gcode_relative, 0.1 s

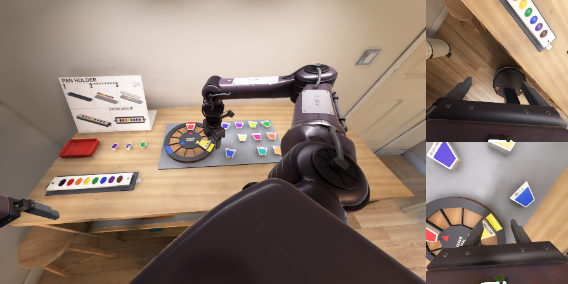R 433 -370 77, 0 0 -100, -99 15 0, 61. L 455 235 227, 0 0 -100, 0 -100 0, 110. Base. Head -44 50. Camera 112 -54 621, 46 -44 -77, -69 -72 0

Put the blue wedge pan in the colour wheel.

T1 G91 G1 X-16.8 Y-8.5 Z0.6 A-0.2 B0.3 C-10.3 S61.0
